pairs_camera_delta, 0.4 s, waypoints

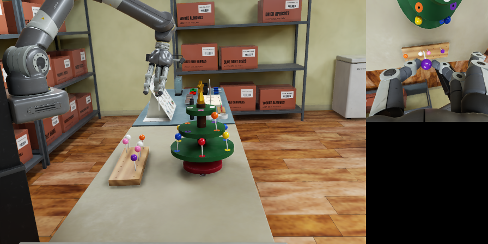R -105 -132 1357, -10 99 12, -11 11 -99, 23, tips 0 -26 176, 30 110 169, 0 20 178, -30 101 173. Base. Camera 580, -4 -96 -28

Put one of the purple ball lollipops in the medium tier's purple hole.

position x=+87 y=-64 z=-21 rotation rx=-0.4 ry=-15.4 rz=-4.8 grip=-15 thumb thumb_x=+0 thumb_y=+5 thumb_z=-2 index index_x=+0 index_y=+2 index_z=-1 middle middle_x=+0 middle_y=-8 middle_z=-3 ring ring_x=+0 ring_y=+0 ring_z=+0 | base forward=+0 left=+0 turn_left=+0.0
